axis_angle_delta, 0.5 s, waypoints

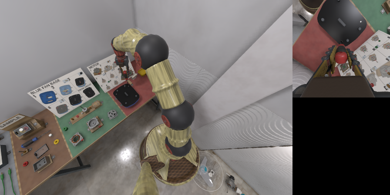R 677 149 1053, 0 0 -100, 36 93 0, 30. Camera 43 172 1704, 47 -16 -87, -32 -95 0

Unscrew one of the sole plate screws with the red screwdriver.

position: -0.3 0.1 0.0; rotation: 0.00 0.00 -1.00 69.0; gripper: 0.1
